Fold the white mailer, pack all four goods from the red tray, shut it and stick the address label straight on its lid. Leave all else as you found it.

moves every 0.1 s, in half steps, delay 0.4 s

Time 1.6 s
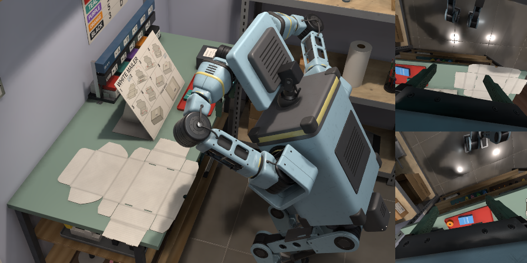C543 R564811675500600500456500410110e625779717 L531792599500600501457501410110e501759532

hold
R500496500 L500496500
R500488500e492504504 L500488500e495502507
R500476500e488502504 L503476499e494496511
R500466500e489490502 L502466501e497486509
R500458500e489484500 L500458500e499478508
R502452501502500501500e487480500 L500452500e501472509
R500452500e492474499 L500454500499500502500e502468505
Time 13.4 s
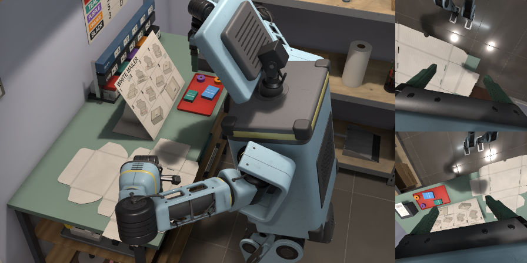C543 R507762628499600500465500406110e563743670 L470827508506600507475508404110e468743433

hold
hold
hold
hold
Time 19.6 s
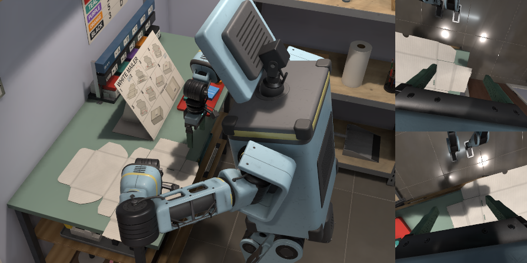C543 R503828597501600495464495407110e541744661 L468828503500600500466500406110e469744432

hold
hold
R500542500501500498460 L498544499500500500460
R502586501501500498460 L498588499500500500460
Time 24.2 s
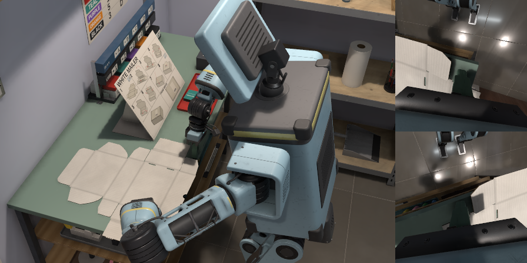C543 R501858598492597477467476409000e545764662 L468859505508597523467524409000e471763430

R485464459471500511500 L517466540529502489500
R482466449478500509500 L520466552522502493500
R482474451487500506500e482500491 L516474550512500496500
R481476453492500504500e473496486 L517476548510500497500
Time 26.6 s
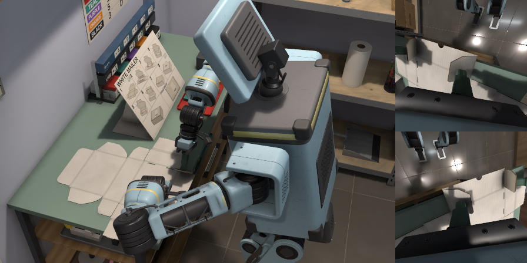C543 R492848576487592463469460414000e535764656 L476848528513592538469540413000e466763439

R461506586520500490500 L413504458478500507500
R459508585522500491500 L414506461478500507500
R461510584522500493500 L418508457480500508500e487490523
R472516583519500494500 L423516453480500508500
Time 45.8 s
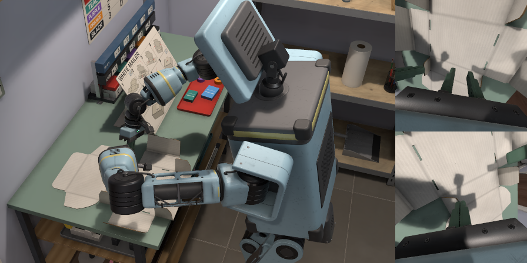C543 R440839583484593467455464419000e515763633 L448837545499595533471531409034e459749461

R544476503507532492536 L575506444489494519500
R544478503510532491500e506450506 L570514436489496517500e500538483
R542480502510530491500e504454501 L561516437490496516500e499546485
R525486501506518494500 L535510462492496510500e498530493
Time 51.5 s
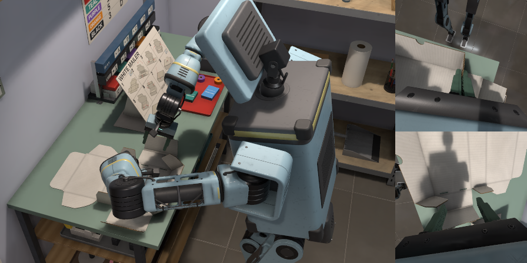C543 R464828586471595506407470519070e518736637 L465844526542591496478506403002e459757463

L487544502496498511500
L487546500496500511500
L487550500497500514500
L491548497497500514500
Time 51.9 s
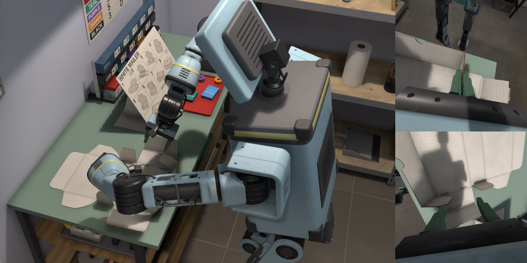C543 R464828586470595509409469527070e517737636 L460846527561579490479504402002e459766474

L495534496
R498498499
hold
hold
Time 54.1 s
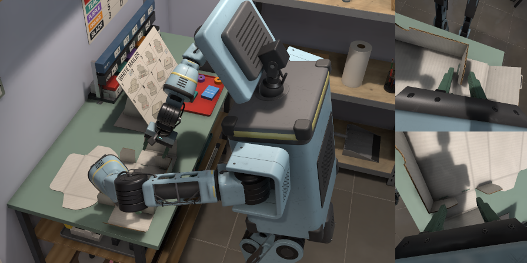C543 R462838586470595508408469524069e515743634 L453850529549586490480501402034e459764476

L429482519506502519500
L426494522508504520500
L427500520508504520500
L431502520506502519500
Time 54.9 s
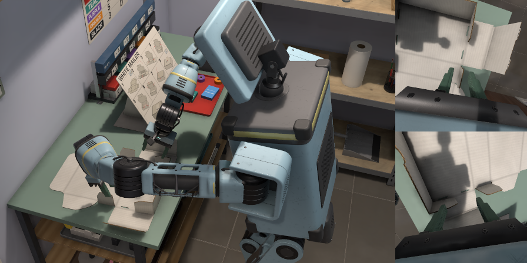C543 R462839586470595508408469524069e515743634 L425838537522598499475504403034e459759484

L500504500
L504520499499500496500
L510538497499500491500
L511548498497500490500
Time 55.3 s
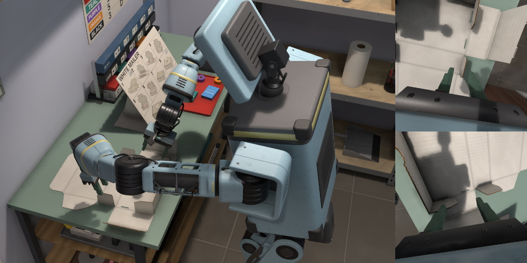C543 R462839586470595508408469524069e515743634 L421839539518598500474504403034e459759484

L509544499496500492500
L504526499499500496500
L503508499
hold
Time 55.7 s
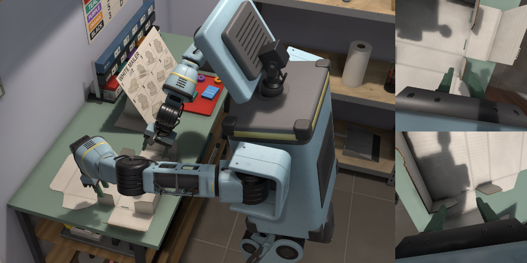C543 R462839586470595508408469524069e515743634 L422843538521598499475505403034e460762486

L500502500500500500496
hold
L499500502500500500496
hold
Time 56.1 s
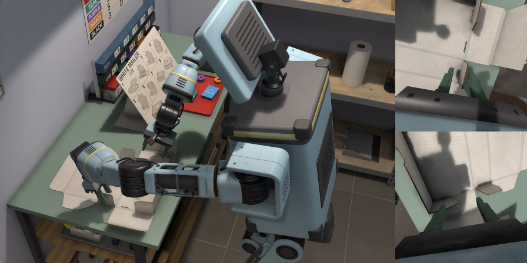C543 R462839586470595508408469524069e515743634 L424849538525597498475505403034e461767489

L500500500500500500496
hold
L498500499500500500496
hold
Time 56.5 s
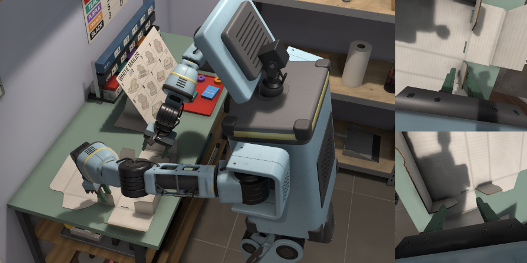C543 R462839586470595508408469524069e515743634 L424849538524597498475505403026e461767489

L500500500500500500496
hold
L500502500500500500496
hold
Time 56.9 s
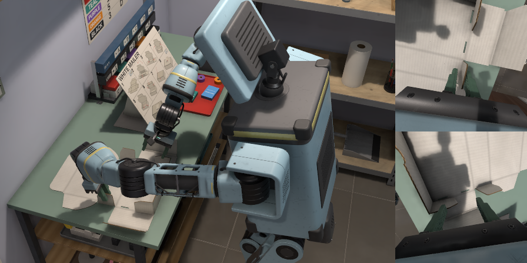C543 R462839586470595508408469524069e515743634 L423849538524597498475505403018e461767489

L499500502500500500497
hold
L500500500500500500497
hold
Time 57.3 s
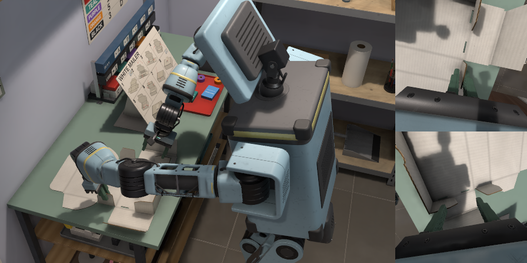C543 R462839586470595508408469524069e515743634 L424849538524597498475505403010e461767489

L500500500499500502500
L503498499502500513500
L507496498506500525500e486456446
L510496497507500532506
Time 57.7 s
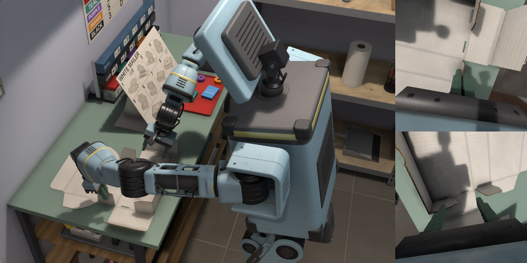C543 R462839586470595508408469524069e515744634 L424849538524597498475505403002e461767489

L510496495507500532500
L510496495507500532500
L512498496507500532500
L515498495507500532500e501476468
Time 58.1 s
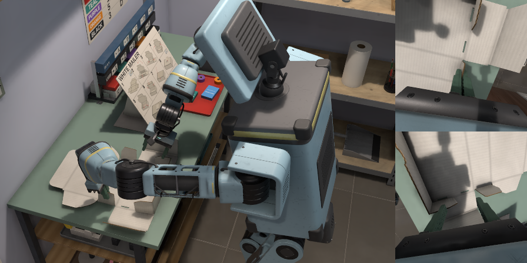C543 R462839586470595508408469524069e515744634 L425848538511599501474504403002e458759480

L515500495507502532500e501494467
L514502497508502531500e501508467
L516502497508502531500e501520468
L516504497508502531500e502522477
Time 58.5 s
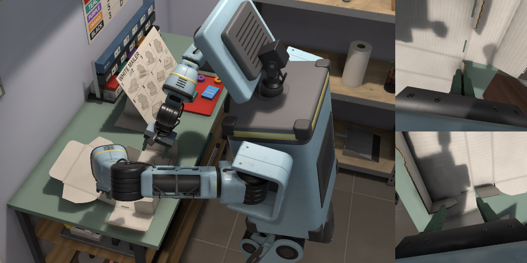C543 R462839586470595508408469524069e515743634 L428847537486599506474502403003e458752472

L516506497507502532500e503522486
L516508497506500530500
L518508498506500530500
L518510498506502530500
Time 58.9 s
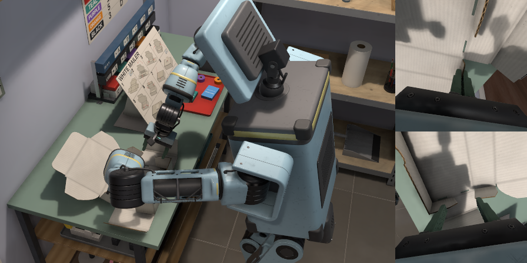C543 R462839586470595508408469524069e515744634 L431846536462592512474502404003e458754465

L518512498504502523500
L522520497498502499500
L527530495492500476500
L534540493488500464500
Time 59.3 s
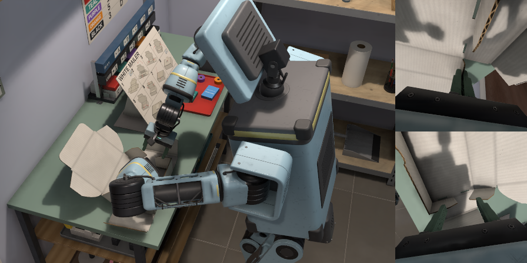C543 R462839586470595508408469524069e515743634 L434846535440578517474501403002e459760463

L534546493486502461500
R502514501 L530550494488502457500
L525550494490500458500
L513536498492500474500
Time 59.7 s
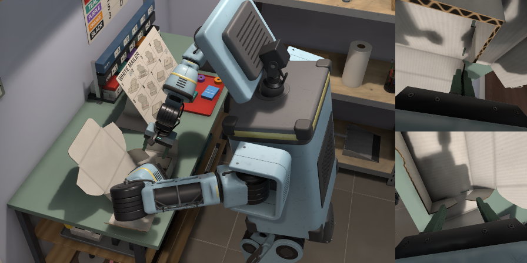C543 R462839586470595508408469524069e515743634 L437848534440578516475501403003e459761464

hold
L500516500498502493500
hold
hold
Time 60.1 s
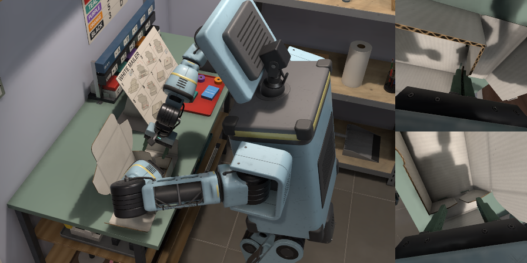C543 R462839586470595508408469524069e515744634 L443854533460591510475500403003e459760465

R499518502498500489506 L499514502498502495490
R495524502496500477500
R497528503493500472500
R496528505492500474497 L498512499499500497524
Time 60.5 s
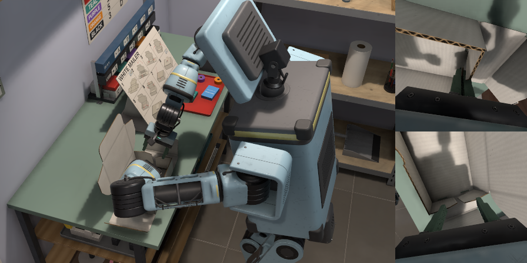C543 R462839586470595508408469524069e515744634 L443855533462592510475500403003e459760465

R499528504494500481500 L498508499
R501528504497500486491 L496490501
R503532503498500489500 L497456501499502497500
R505536504498500489484 L496428499e497446484
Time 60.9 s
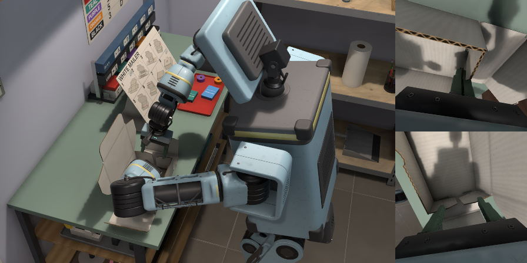C543 R461841586487599503404487525075e513747632 L444855533462592510475500403005e459761466

R506538502496500488500 L495416492499500496500e501438475
R503536503497500490500 L497424480500500494500e507446458
R502538505 L494450453504500489500e514464431
R501538504498500493500 L490480428508502484474e523480406
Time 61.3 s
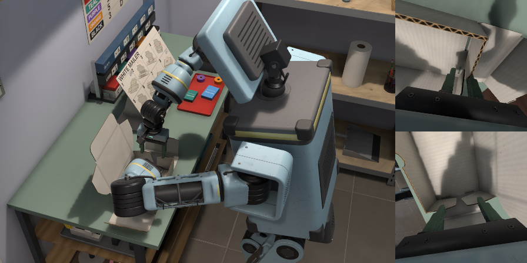C543 R461841586494600502404493525067e513749632 L444852533463592510474500403026e459758465

L484502415509502482500e532498399
R501536504 L477508417509502482500e539518399
L470514419509502482500e541522411
L468520418507502481500
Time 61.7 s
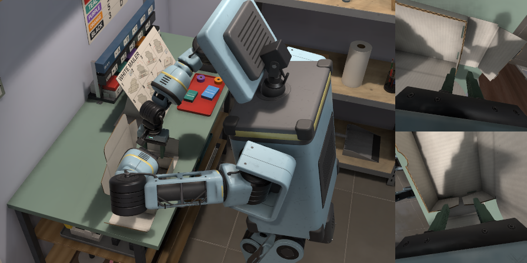C543 R462841585497600501403497525056e513750631 L444835525469594512474504403026e461746449

L466524424509502482500
L469538432509502482500
L478560456509502482500
L487576483508502484500
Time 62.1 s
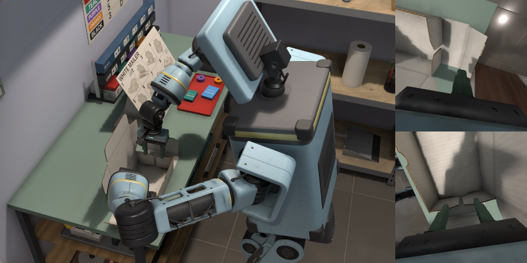C543 R462841585497600501403497526057e513750631 L440837509480596519474513404000e468749433

L492566497503502491500
L495544502
L497522503
hold
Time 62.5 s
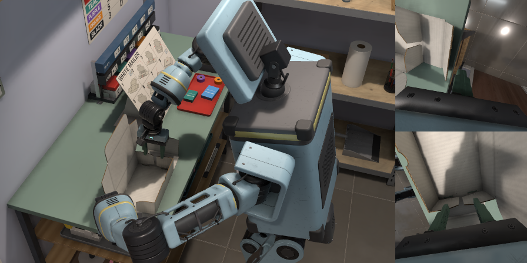C543 R462841585498600501403497526057e513750631 L435845495493596526475523406000e473753425

L496504501
hold
L495504507503500499500
L500512536513500494500
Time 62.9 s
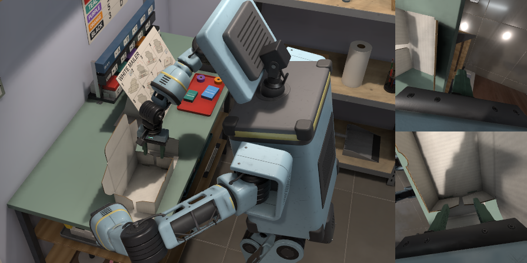C543 R462841585498600501403497526057e513750631 L435855494497596527475526407000e471759428

L504520565524500492500e487524525
L508516577529500496500
L510502572530498500500
L508484548527496501500
L504468529525494503500
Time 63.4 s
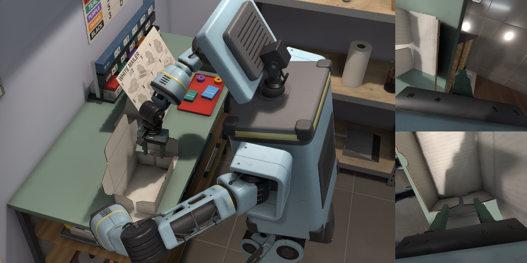C543 R462841585498600501403497526057e513750631 L435856499500594534476533409000e470761430

L502456529521492506500
L505454534516492510523
L504462536509490512500
L505474534505490515540
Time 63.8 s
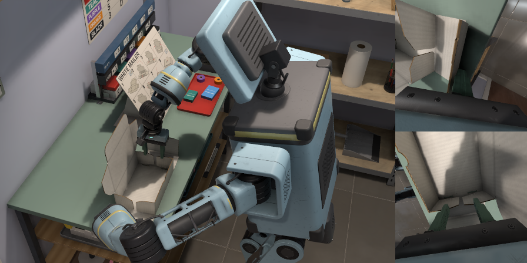C543 R462841585498600501403498526057e513750631 L438855511499585552477551417000e472764428

L506484532505490515530
L508494531504490512500
L507498534503490514510
L505502540503490516500
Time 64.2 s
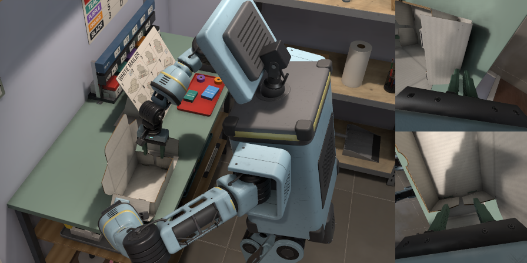C543 R462841585498600501403497526057e513750631 L439846516490580560479557421017e473761426

L504502548502488518500
L503502552498488518500
L500502547496488516500
L498502529
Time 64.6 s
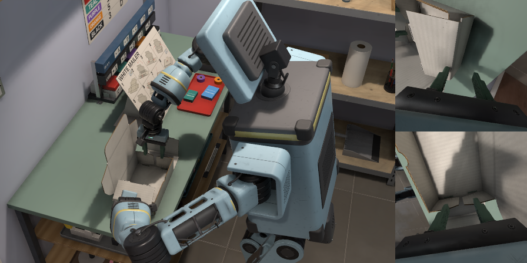C543 R462841585498600501403498526057e513750631 L441842523476575561478558421056e474764425

hold
L495504502500500500500
hold
hold
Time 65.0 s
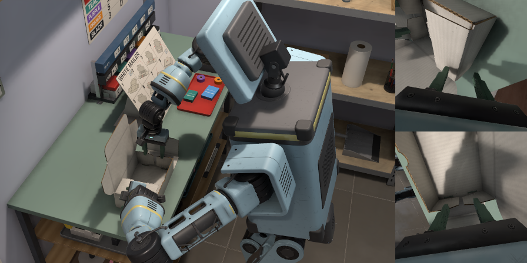C543 R462841585498600501403498526057e513750631 L442842533460571558478555419056e473776430

hold
L492508516497496509494
L491510531491494518490
L494512523484496515500
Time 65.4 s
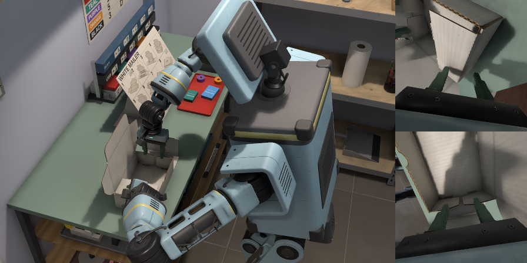C543 R462841585498600501403498526057e513750631 L442841533459570558478555419056e473776430

L495510509477498511496
L494512506474500508500
L494514506472500507490
L495518502469500508500
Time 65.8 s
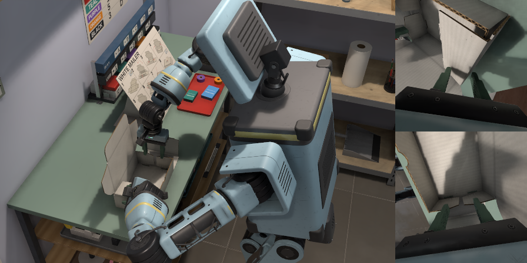C543 R462841585498600501403498526057e513750631 L442842537452569554476549416047e472780436

L496520505467502509490
L495522502465502509500
L494522504468502506490
L494526498477500504490
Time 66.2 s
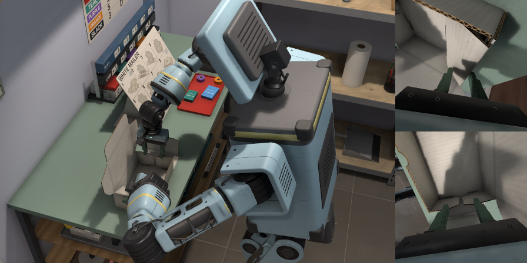C543 R462841585498600501403498526057e513750631 L441844536446575538475529408034e468779444

L494528498489502502491
L494530494494502498500
L494534494
L493542495
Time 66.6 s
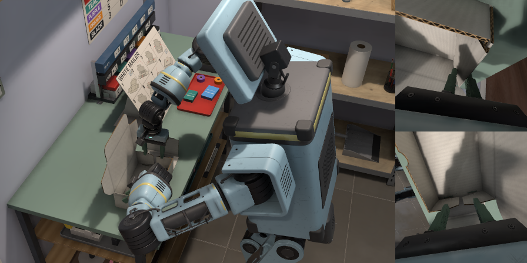C543 R462841585498600501403498526057e513750631 L441846535441578519474503404018e465779453

L494550498498500495494
L496554499
L497556501
L498554499
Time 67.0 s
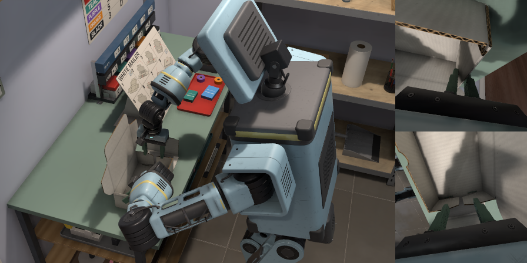C543 R462841585498600501403497526057e513750631 L441847534439577517473500404013e465779453

L500554500
L500550500
hold
hold
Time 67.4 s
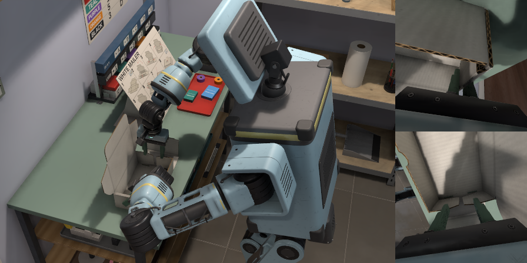C543 R462841585498600501403498526057e513750631 L440851534438577516474500403009e466782454

hold
L498540499
L497540497
hold
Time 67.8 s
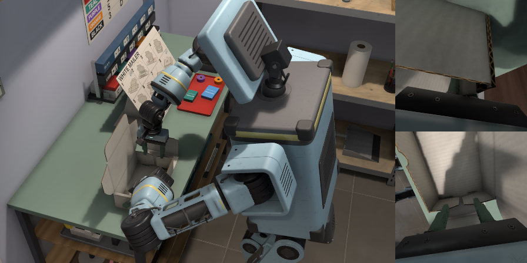C543 R462841585498600501403498526057e513750631 L440853534439577516474500403009e466783454

L498540495
hold
hold
hold
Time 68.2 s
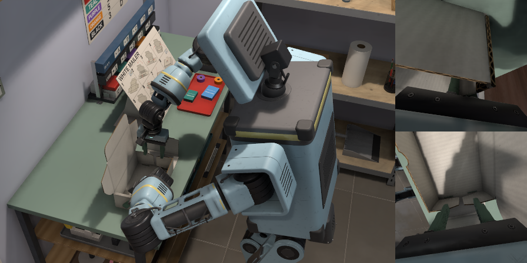C543 R462841585498600501403498526057e513750631 L440853534439578516474500403009e466783454

hold
hold
L496520499499504497505
L496502501499504497497
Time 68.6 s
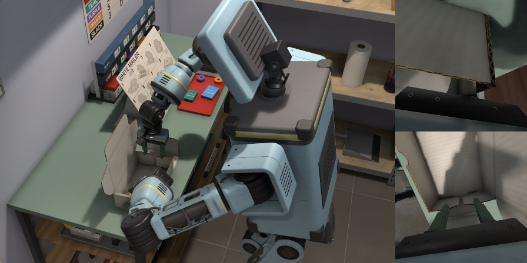C543 R462841585498600501403498526057e513750631 L440853534439578516474500403009e466783454

L496496501500504500495
L495496502501502503500
hold
L496504501
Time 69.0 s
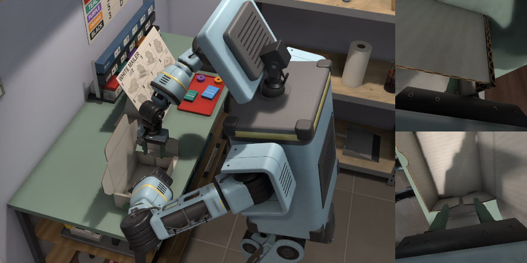C543 R462841585498600501403498526056e513750631 L441854534441579516473500404013e466783454

L496514501
L496524501
L496528501
L496536501
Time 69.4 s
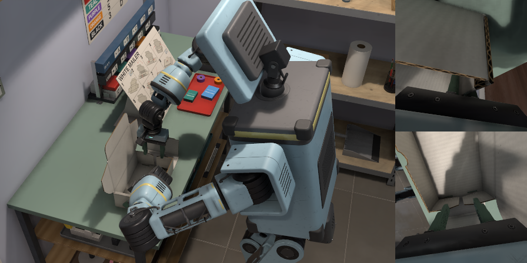C543 R462841586498600501403498526057e513750631 L440853534441579516473499404009e466782454

hold
L498534499
hold
hold
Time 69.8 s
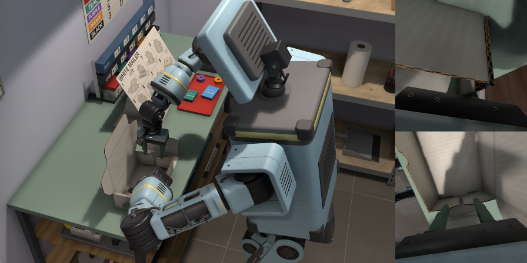C543 R462841585498600501403497526057e513750631 L440854534440578516473500404010e466783454

R506506502 L496524501
R511478506499494496460 L496518501
R518468528497472503460 L494516498
R523472555496446511460
R530488570496434511460e554480568 L496514499
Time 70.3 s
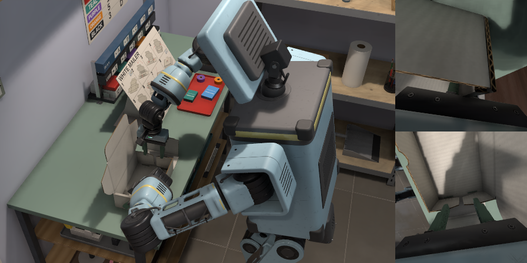C543 R462841585498600501403498526057e513750632 L440855534441579516473500404010e466783454

R525494573496434511500
R516500574498434512500
R511510574498434512500
R503518573498432512500
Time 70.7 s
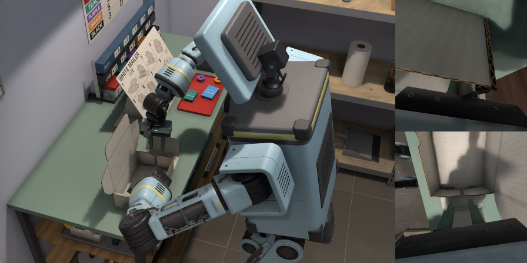C543 R467836594494600498400494498019e521744644 L440855534442580517473500404010e466783454

R494526575498432512500
R490536569498434512500
R490546558498434512500
R488560538498432512500
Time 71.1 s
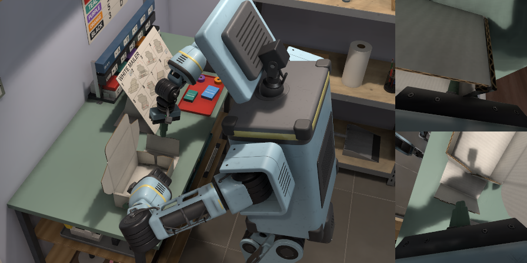C543 R470835610487599492414484451000e534746656 L440855534442580517472500404009e466782454

R487570519498436512500
R492562505497460508500
R498544499e489522490
R501524498e492506493
